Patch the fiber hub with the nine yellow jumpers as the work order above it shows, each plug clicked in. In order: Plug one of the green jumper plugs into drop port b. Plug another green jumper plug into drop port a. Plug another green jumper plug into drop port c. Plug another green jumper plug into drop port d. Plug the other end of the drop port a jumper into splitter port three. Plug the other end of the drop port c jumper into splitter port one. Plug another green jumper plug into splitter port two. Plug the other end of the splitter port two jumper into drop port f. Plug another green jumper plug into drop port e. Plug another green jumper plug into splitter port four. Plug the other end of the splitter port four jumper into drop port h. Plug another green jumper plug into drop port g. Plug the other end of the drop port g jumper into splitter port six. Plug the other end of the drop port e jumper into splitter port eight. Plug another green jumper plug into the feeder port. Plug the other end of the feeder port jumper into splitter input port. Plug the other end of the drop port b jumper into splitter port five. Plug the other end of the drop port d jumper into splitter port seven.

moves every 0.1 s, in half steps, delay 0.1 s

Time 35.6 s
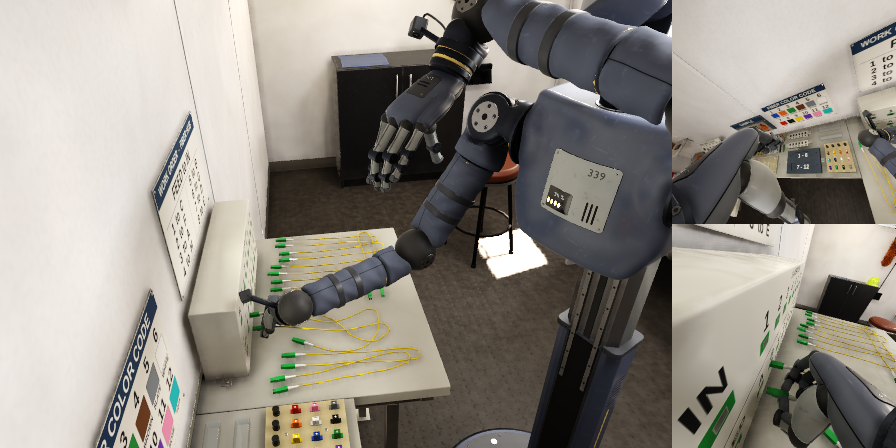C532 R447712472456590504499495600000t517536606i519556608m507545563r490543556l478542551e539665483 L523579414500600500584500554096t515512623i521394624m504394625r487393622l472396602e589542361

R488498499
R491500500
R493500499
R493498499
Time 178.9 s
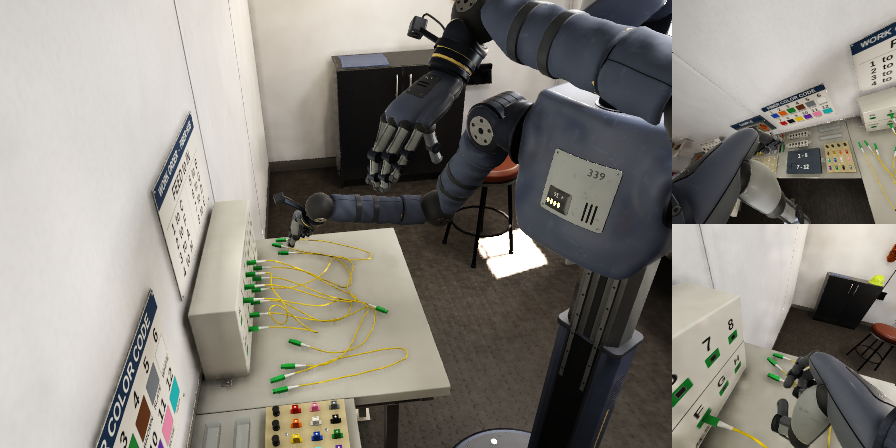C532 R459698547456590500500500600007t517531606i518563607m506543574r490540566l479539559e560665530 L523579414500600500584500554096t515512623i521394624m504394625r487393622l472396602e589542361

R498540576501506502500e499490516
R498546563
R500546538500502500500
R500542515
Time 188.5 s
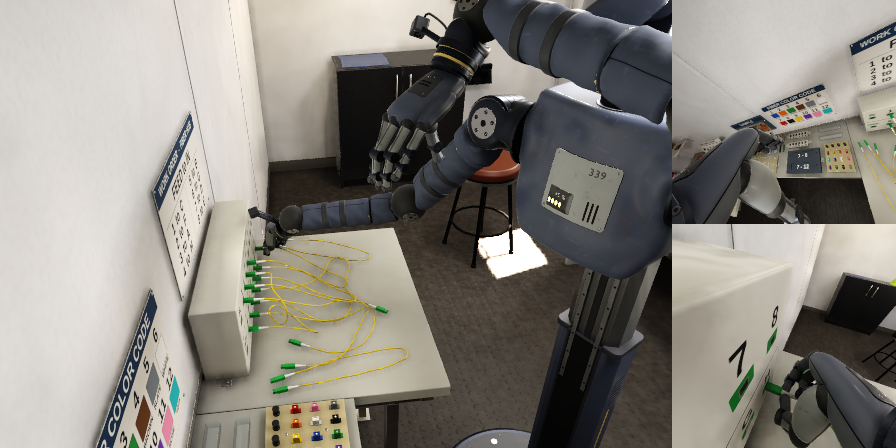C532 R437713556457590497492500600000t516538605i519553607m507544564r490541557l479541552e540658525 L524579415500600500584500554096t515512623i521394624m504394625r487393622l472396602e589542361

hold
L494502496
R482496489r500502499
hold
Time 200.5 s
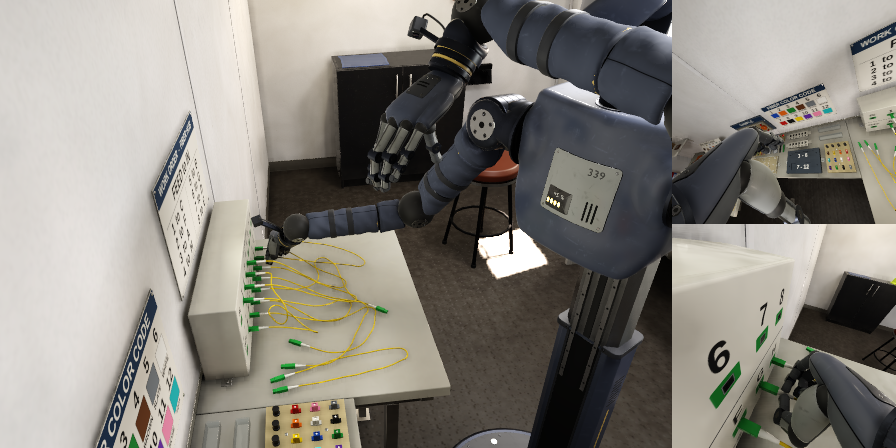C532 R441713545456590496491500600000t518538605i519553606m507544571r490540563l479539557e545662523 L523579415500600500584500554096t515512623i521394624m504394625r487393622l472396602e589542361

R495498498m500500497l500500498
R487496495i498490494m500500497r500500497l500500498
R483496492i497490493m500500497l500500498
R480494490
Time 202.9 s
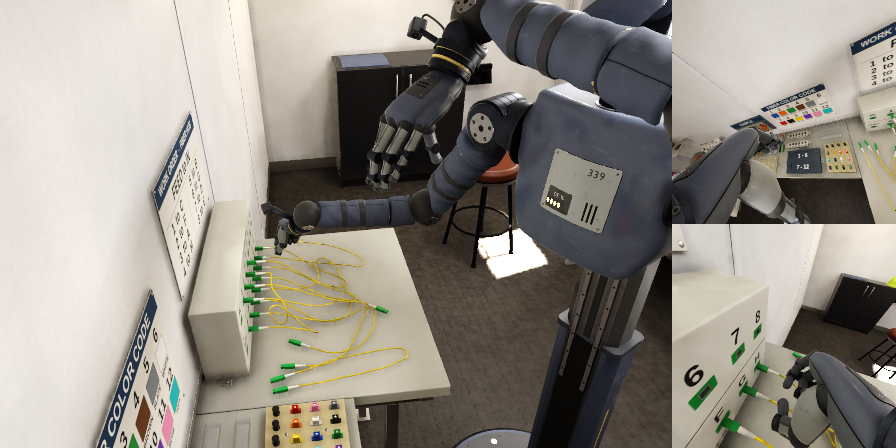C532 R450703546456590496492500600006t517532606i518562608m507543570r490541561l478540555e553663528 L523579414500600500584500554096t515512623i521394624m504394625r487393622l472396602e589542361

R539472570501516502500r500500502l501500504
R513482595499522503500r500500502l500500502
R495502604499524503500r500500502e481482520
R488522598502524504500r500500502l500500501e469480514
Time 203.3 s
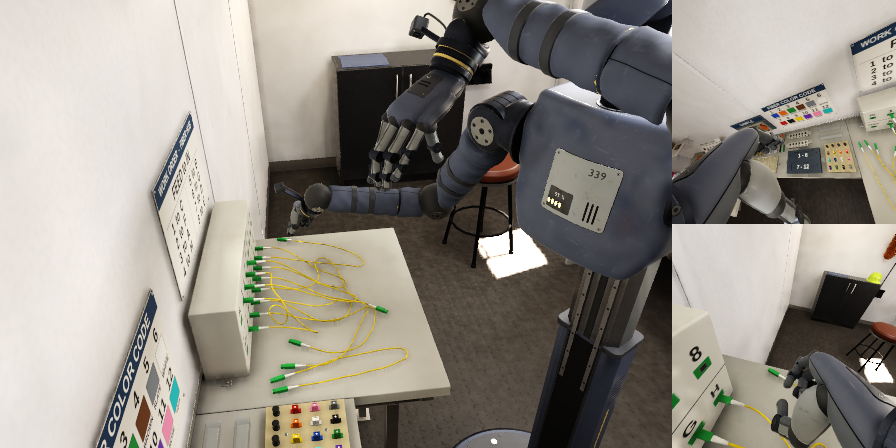C532 R457698564454589502505500600007t517531606i518563608m507543574r490541563l479539559e559663534 L523579414500600500584500554096t515512623i521394624m504394625r487393622l472396602e589542361

R489538585502522504500r500500502
R492550568501518502500
R495552542501510502500
R499546516501504502500
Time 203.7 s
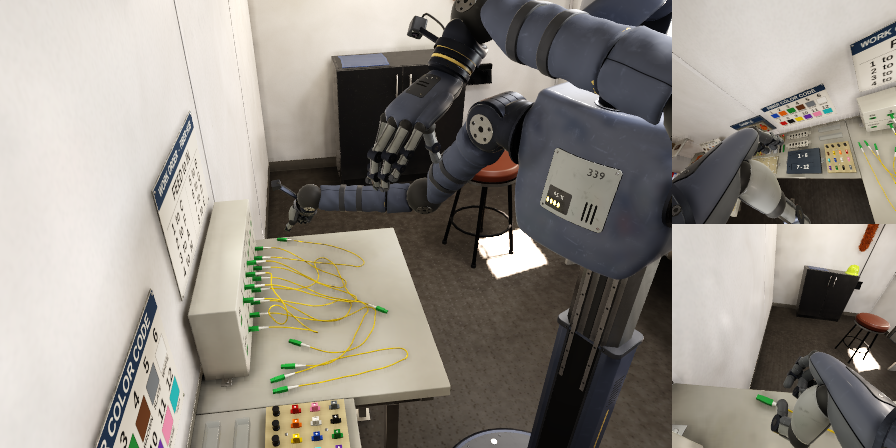C532 R455707581454588509519500598007t517531607i518564608m507543574r490541565l479539559e552659535 L523579415500600500584500554096t515512623i521394624m504394625r487393622l472396602e589542361

R499528503
hold
hold
hold
R492510502501500497500
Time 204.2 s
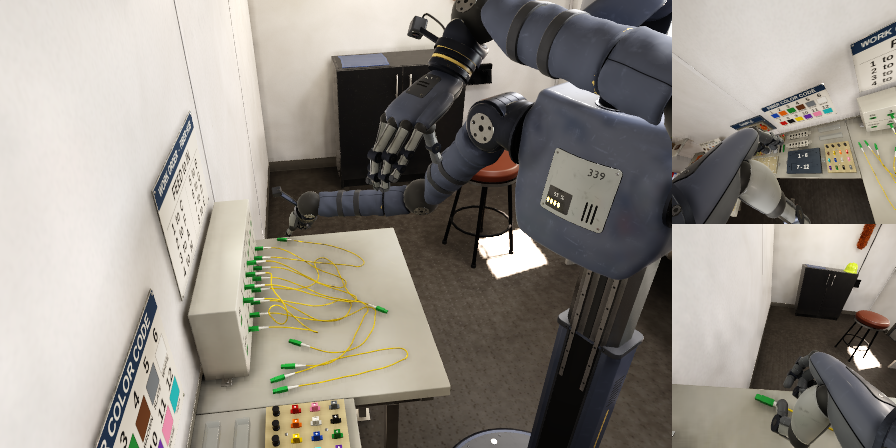C532 R454712582453588510520500598007t517531607i518564608m507543574r490541565l479539560e550659534 L523579414500600500584500554096t515512623i521394624m504394625r487393622l472396602e589542361

R479522503499500494500
R477526502499500494500
R480528500
R487528501499500498500
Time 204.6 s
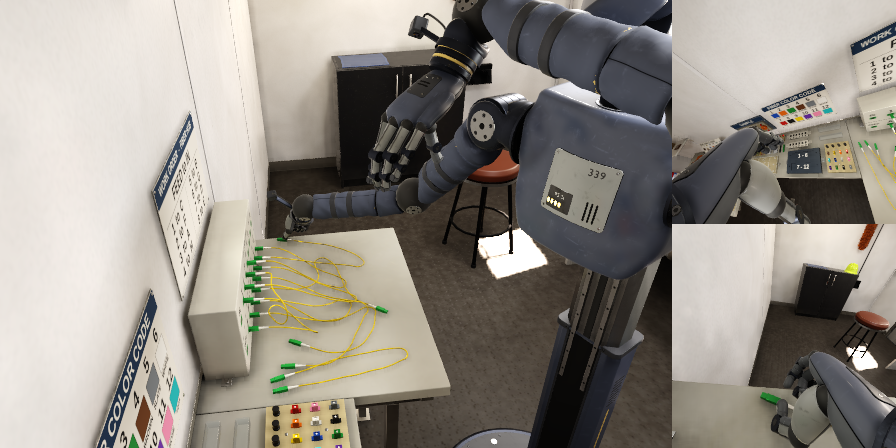C532 R451716583456589509520500598007t517531607i518564608m507543574r490541565l479539560e543657532 L523579414500600500584500554096t515512623i521394624m504394625r487393622l472396602e589542361

R495522503499500498500
R499512498
R500504496
R499500489
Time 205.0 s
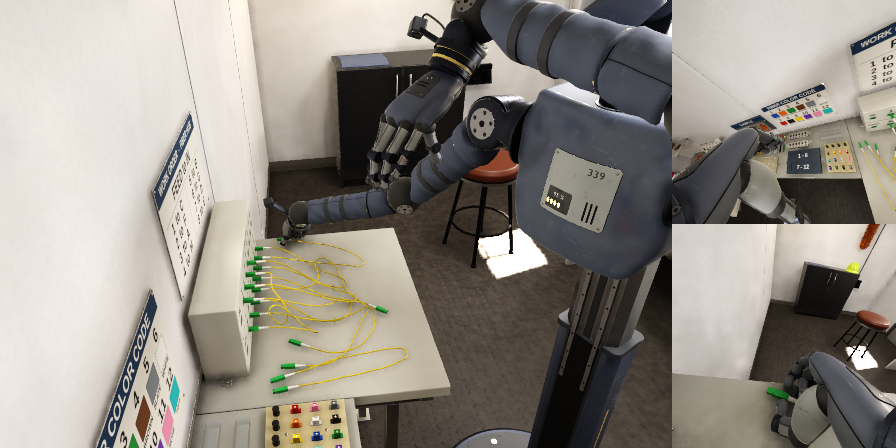C532 R449721583457590509520500598007t517531607i518564608m507543574r490541565l479539560e539655530 L523579414500600500584500554096t515512623i521394624m504394625r487393622l472396602e589542361

R498500486
R499504494
R501504502
R502504504
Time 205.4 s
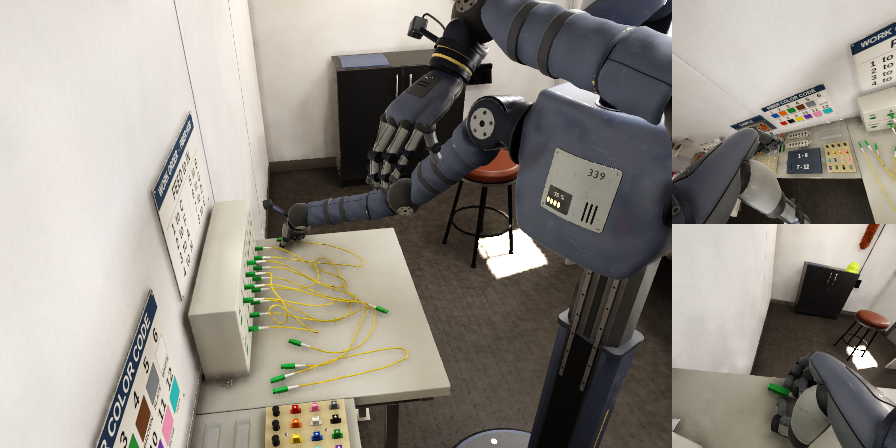C532 R449722581457590509520500598007t517531607i518564608m507543574r490541565l479539560e539655529 L523579414500600500584500554096t515512623i521394624m504394625r487393622l472396602e589542361

hold
hold
R500498500t500504500i500496500
Rt500505500i500495500
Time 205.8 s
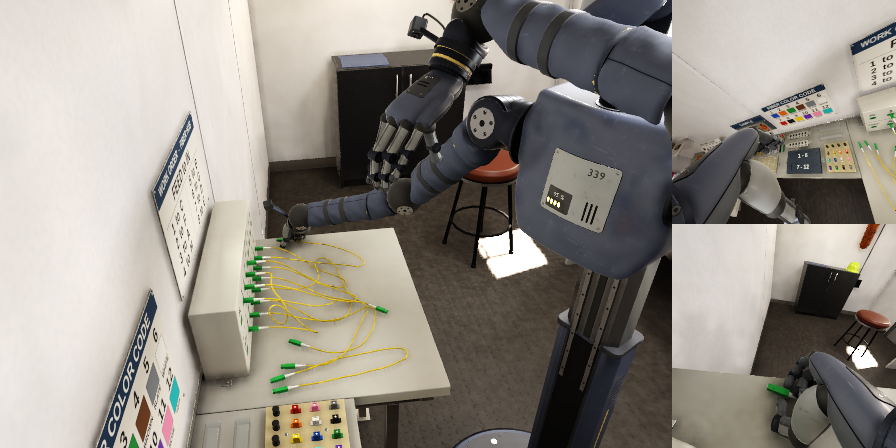C532 R449723581457590509520500598007t517531607i518563608m507543574r490541565l479539560e538655529 L523579414500600500584500554096t515512623i521394624m504394625r487393622l472396602e589542361

hold
Ri501495500
Ri500495500
Rt500501500i500497500
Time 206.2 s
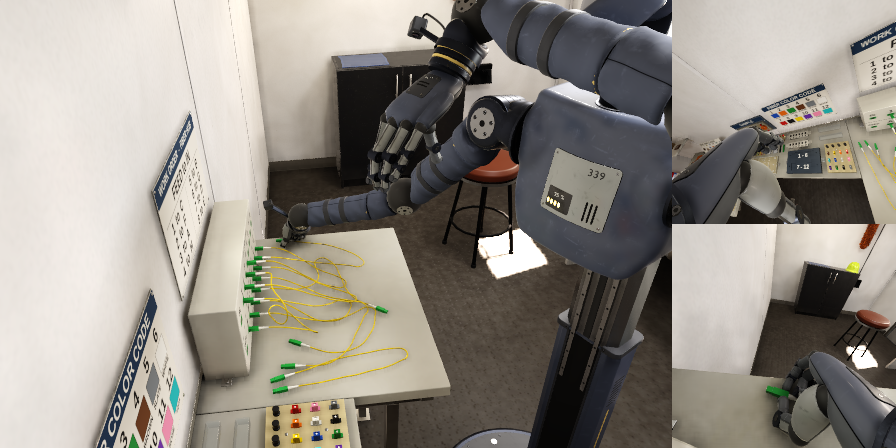C532 R449722581457590509520500598000t517535607i518558608m507543574r490541565l479539560e538655529 L523579414500600500584500554096t515512623i521394624m504394625r487393622l472396602e589542361

Rt501500498i501499498
Rt501503497i501496497m500500498r500500498l500500498
Rt501506496i501494496m500500497r500500497
Rm500500497l501500497
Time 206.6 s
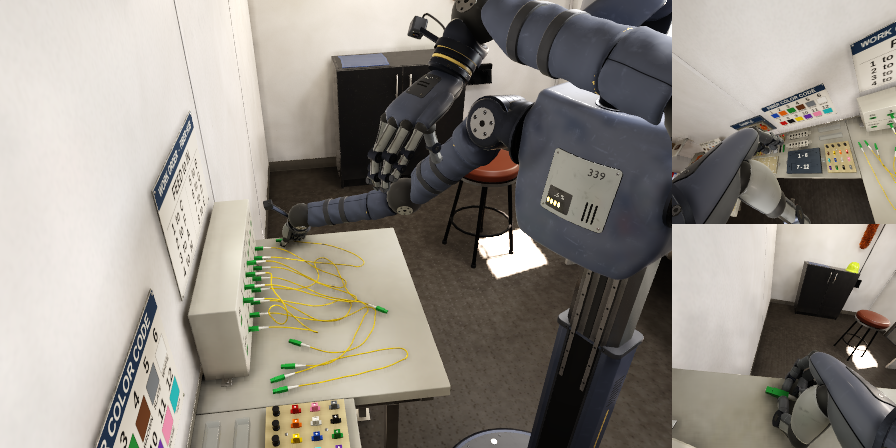C532 R449722581457590509520500598000t518535605i519556607m507543573r490541565l479539559e538655529 L523579414500600500584500554096t515512623i521394624m504394625r487393622l472396602e589542361

Rt500507497i501493497m500500497r500500497
Rm500500497r500500497l501501498
Rt501507497m500500497l500500498
Rm500500497r500500497l500500498
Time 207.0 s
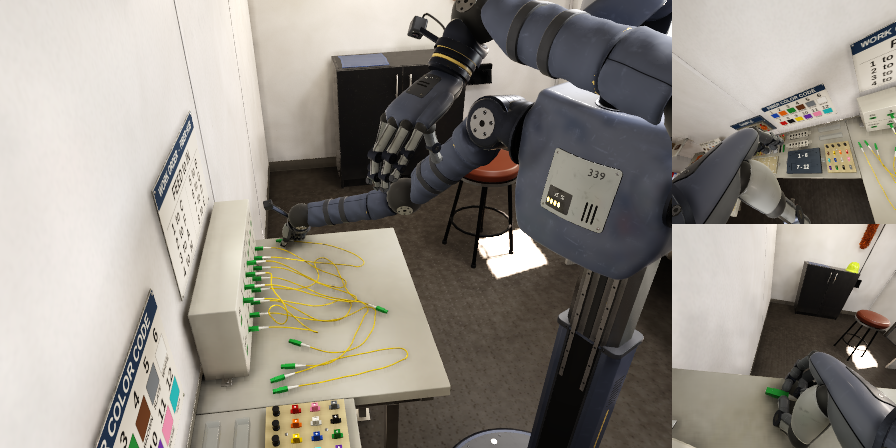C532 R449722581457590509520500598000t517535606i519556608m507543569r490540561l479540556e538655529 L523579414500600500584500554096t515512623i521394624m504394625r487393622l472396602e589542361

R500488500t502512494i503488493m500500497l500500498
R500468500t503518490i504483489m500500497r500501498l500501498
R503454497r499501498l500501498
R505450491500498500500t502519489i504482488m500501498l500501498
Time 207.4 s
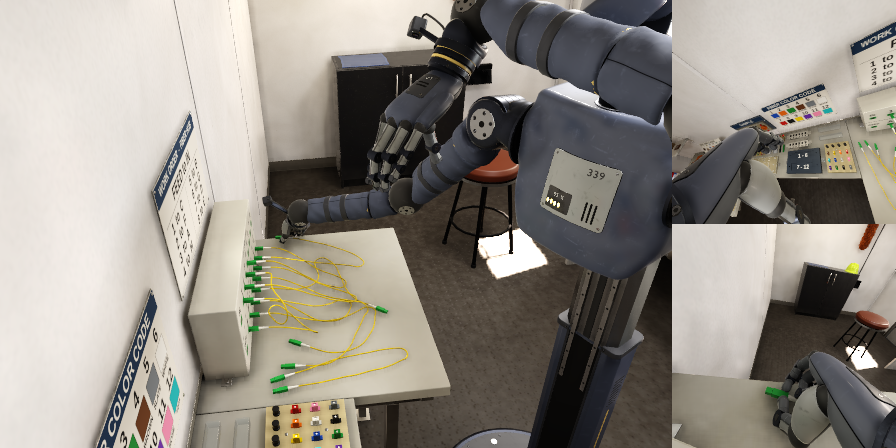C532 R449718581457590509520500598000t518536606i519556608m507543565r491541558l479540553e540656530 L523579414500600500584500554096t515512623i521394624m504394625r487393622l472396602e589542361

R507452481500496500500r499501498
R512456468500496500500m500501498e533510513
R516458457502494499500
R517458450502492499500
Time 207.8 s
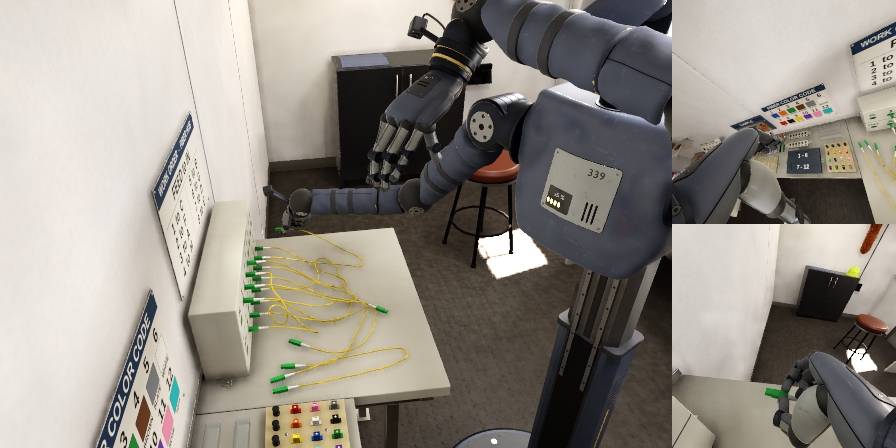C532 R451707576457590508518499598000t517536606i519556608m507544563r490542556l478541552e546658533 L523579414500600500584500554096t515512623i521394624m504394625r487393622l472396602e589542361

R518458443502490499500
R519456436502490499500
R515454429502490499500
R509456421502488499500
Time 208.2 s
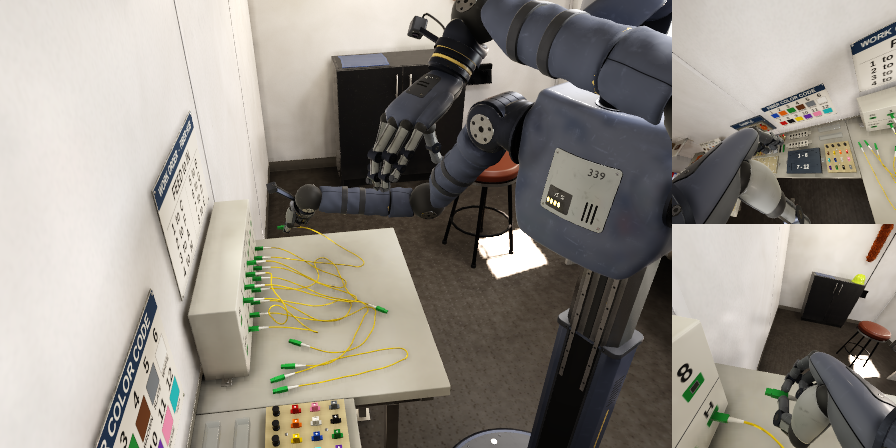C532 R455698563457590507510498599000t517536606i519556608m507544563r490542556l478541552e554661532 L523579414500600500584500554096t515512623i521394624m504394625r487393622l472396602e589542361

R501460418502488499500e505508491
R495466418502488499500e495504489
R488470422503488501500e488504484
R483478426501488502500
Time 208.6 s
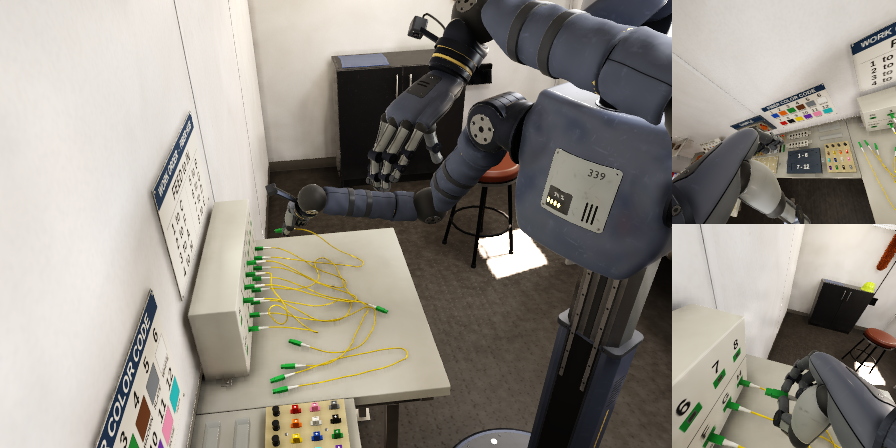C532 R455689545457590504501496600000t517536606i519556608m507544563r490542556l478541552e555663530 L523579414500600500584500554096t515512623i521394624m504394625r487393622l472396602e589542361

R479492441500490500500
R474508463
R476514482
R489508494500498500500
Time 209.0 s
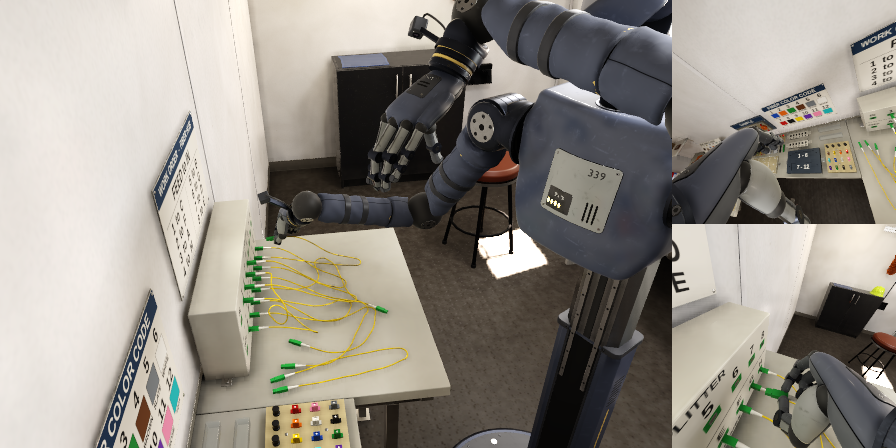C532 R450688534456590503496495600000t517536606i519556608m507544563r490542556l478541552e550664525 L523579414500600500584500554096t515512623i521394624m504394625r487393622l472396602e589542361

hold
hold
hold
hold
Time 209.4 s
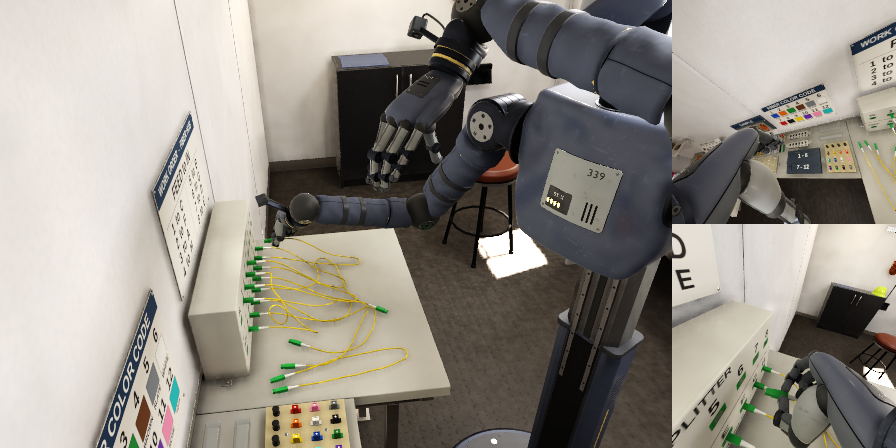C532 R450689533456590502495495600000t517536606i519556608m507544563r490542556l478541552e550664524 L523579415500600500584500554096t515512623i521394624m504394625r487393622l472396602e589542361

R488500499
R478500499
R476498500
R476498500
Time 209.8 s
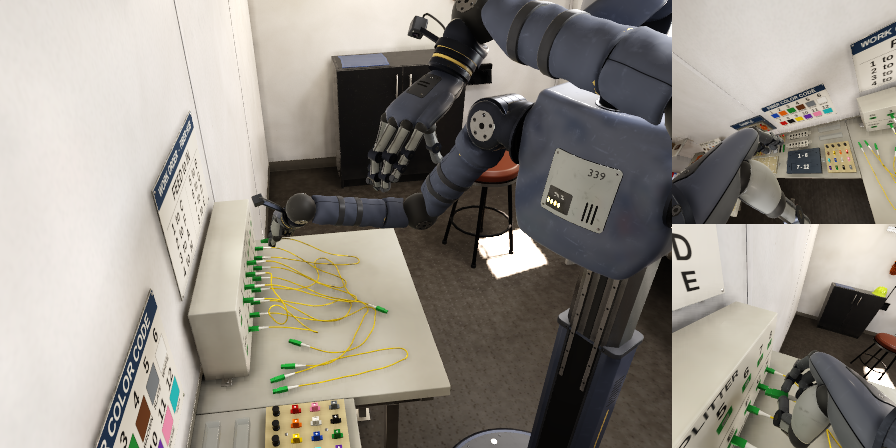C532 R446689533456590502495495600000t517536606i519556608m507544563r490542556l478541552e547663523 L523579414500600500584500554096t515512623i521394624m504394625r487393622l472396602e589542361

R476498500t503519489i504482486m500501500r500501499l500501499
R478498501
R487498500
hold
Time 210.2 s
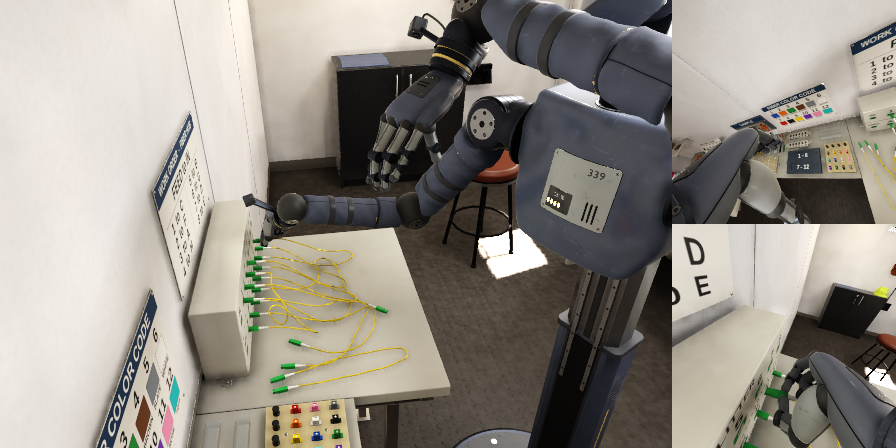C532 R441689533456590502495495600000t517536606i519556608m507545563r490543556l478542551e543662522 L523579414500600500584500554096t515512623i521394624m504394625r487393622l472396602e589542361

hold
hold
R497500499
R493500499
R491500500
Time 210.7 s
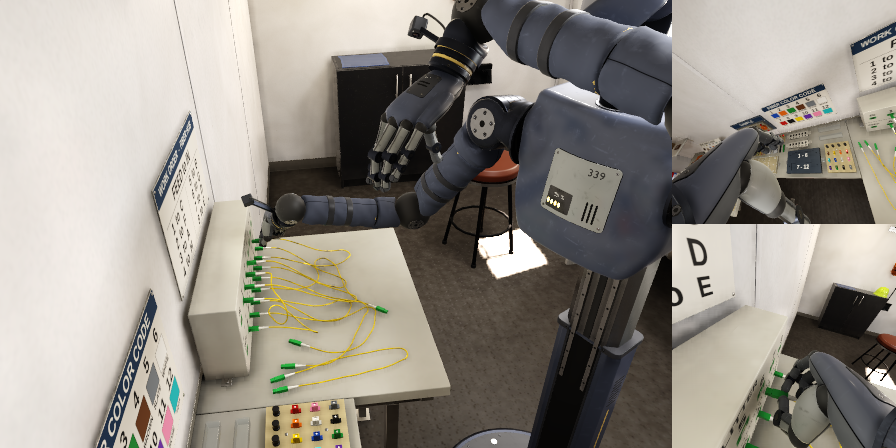C532 R441689533456590502495495600000t517536606i519556608m507545563r490543556l478542551e542661521 L523579414500600500584500554096t515512623i521394624m504394625r487393622l472396602e589542361

R491500500
R493500499
R495500498
R492498497
